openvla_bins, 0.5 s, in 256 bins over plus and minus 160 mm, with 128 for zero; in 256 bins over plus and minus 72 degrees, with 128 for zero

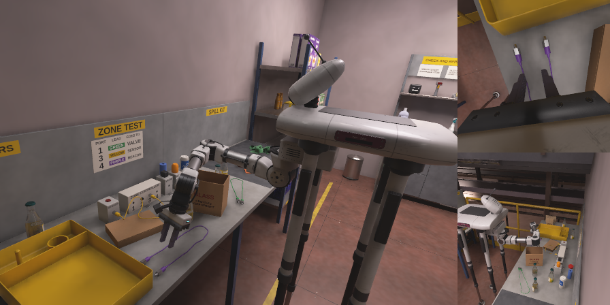R -222 320 919, -32 94 11, -81 -33 48, 32. Base. Camera 1562, 9 -94 -32

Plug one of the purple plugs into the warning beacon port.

131 157 106 129 125 127 74 128 128 128
